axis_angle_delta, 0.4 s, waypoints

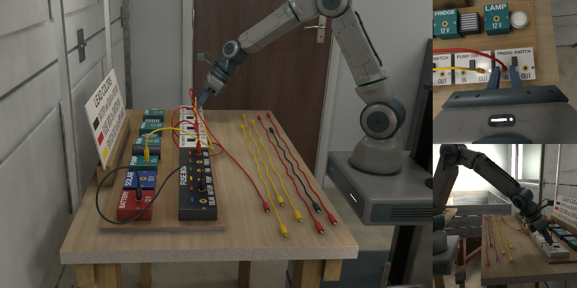R 619 -240 844, 56 0 -83, 1 -100 0, 21. Base. Camera 672 1223 1266, -8 -93 -36, -100 7 3

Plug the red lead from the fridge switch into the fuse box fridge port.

position: -0.6 0.2 0.8; rotation: -0.30 -0.94 0.18 0.2; gripper: 2.2
base: 0.0 0.0 0.0
